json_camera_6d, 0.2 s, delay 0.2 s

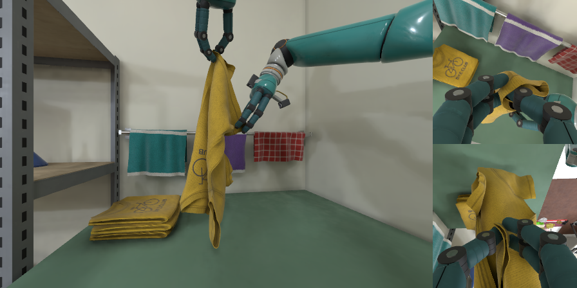R 69 -50 391, -51 85 -8, 17 1 -99, 0, tips 0 -8 147, 12 5 148, -12 7 148. L -9 -228 372, -9 77 64, 90 -22 39, 0, tips 0 8 146, 12 -4 148, -12 -3 147. Base. Head -8 0. Camera 1111, 0 -100 0
{"right": {"position": [0.069, -0.050, 0.391], "rotation": [0.842, 0.521, 0.144, 0.165, 0.005, -0.986], "gripper": 0.000, "thumb": [0.000, -0.008, 0.147], "index": [0.012, 0.005, 0.148], "middle": [-0.012, 0.007, 0.148]}, "left": {"position": [-0.009, -0.228, 0.372], "rotation": [-0.436, -0.603, 0.668, 0.896, -0.219, 0.387], "gripper": 0.000, "thumb": [0.000, 0.008, 0.146], "index": [0.012, -0.004, 0.148], "middle": [-0.012, -0.003, 0.147]}, "base": [0.000, 0.000, 0.000], "head": [-0.141, 0.000]}

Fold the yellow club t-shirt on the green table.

{"right": {"position": [0.069, -0.050, 0.391], "rotation": [0.842, 0.521, 0.144, 0.165, 0.005, -0.986], "gripper": 0.000, "thumb": [0.000, 0.018, 0.132], "index": [0.012, -0.015, 0.137], "middle": [-0.012, -0.013, 0.137]}, "left": {"position": [-0.009, -0.228, 0.372], "rotation": [-0.436, -0.603, 0.668, 0.896, -0.219, 0.386], "gripper": 0.000, "thumb": [0.000, -0.017, 0.132], "index": [0.012, 0.017, 0.137], "middle": [-0.012, 0.016, 0.137]}, "base": [0.000, 0.000, 0.000], "head": [-0.139, 0.000]}
